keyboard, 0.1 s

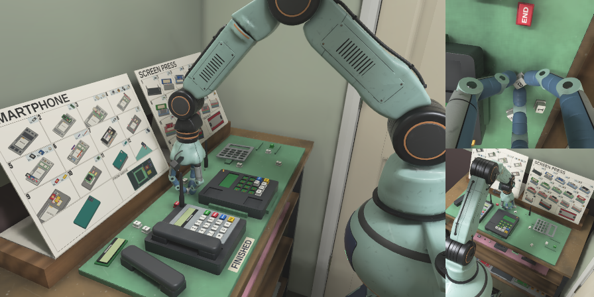R -85 497 823, 0 100 0, -70 0 71, 13, tips 0 -14 147, 12 7 146, -13 8 147. Base. Camera 526, 1 41 91, 100 -2 0

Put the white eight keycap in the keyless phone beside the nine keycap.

> d2 r10 q1 x13
